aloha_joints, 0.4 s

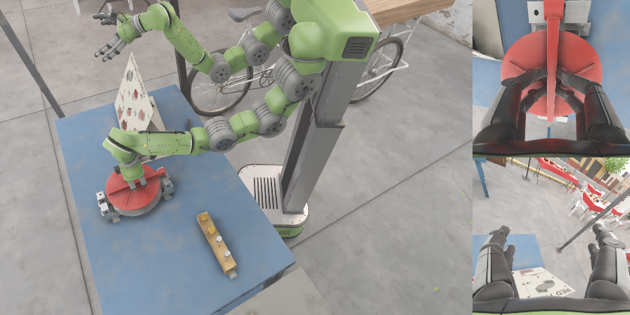R joints -20 40 19 90 130 96 -137, 754 -46 1227, 93 -3 -35, 15 -88 46, 126, tips 18 -74 147, 18 74 147, -18 74 147, -18 -74 147. L joints 20 26 43 40 60 -136 -26, 616 354 903, 8 -12 -99, -49 86 -15, 7, tips 18 12 146, 18 -11 146, -18 -13 147, -18 13 147. Torso joints 679. Base. Camera 287 907 1768, -3 -61 -79, -100 0 4
[0.349, 0.453, 0.752, 0.704, 1.041, -2.372, -0.461, 0.06, 0.018, 0.012, 0.146, 0.018, -0.011, 0.146, -0.018, -0.013, 0.147, -0.018, 0.013, 0.147, -0.347, 0.693, 0.326, 1.562, 2.273, 1.684, -2.390, 1.00, 0.018, -0.074, 0.147, 0.018, 0.074, 0.147, -0.018, 0.074, 0.147, -0.018, -0.074, 0.147, 0.679, 0.000, 0.000, 0.000]

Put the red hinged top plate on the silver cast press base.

[0.348, 0.433, 0.734, 0.732, 1.013, -2.338, -0.488, 0.00, 0.019, -0.014, 0.131, 0.018, 0.023, 0.124, -0.018, 0.024, 0.122, -0.018, -0.024, 0.122, -0.347, 0.692, 0.327, 1.565, 2.272, 1.685, -2.391, 1.00, 0.018, -0.074, 0.147, 0.018, 0.074, 0.147, -0.018, 0.074, 0.147, -0.018, -0.074, 0.147, 0.680, 0.000, 0.000, 0.000]
